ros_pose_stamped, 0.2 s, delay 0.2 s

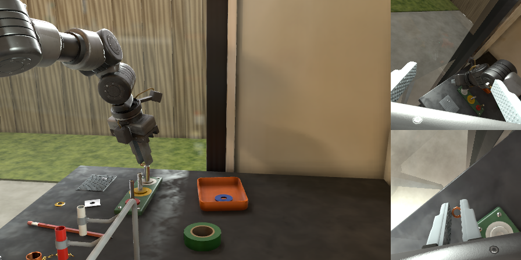R 731 20 40, 33 14 -93, 38 -93 0, 15. L 507 173 379, 89 -18 -43, -7 -97 25, 110. Camera 338 -810 350, 53 81 -25, 84 -55 -1
right_pose: {position: {x: 0.7311, y: 0.0200, z: 0.0398}, orientation: {x: -0.965, y: -0.189, z: -0.180, w: 0.035}}
right_gripper: {position: 0.0146}
left_pose: {position: {x: 0.5067, y: 0.1734, z: 0.3790}, orientation: {x: 0.845, y: 0.034, z: 0.519, w: 0.125}}
left_gripper: {position: 0.1100}

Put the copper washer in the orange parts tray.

right_pose: {position: {x: 0.7305, y: 0.0200, z: 0.0453}, orientation: {x: -0.965, y: -0.188, z: -0.180, w: 0.035}}
right_gripper: {position: 0.0051}
left_pose: {position: {x: 0.5065, y: 0.1739, z: 0.3790}, orientation: {x: 0.845, y: 0.035, z: 0.519, w: 0.125}}
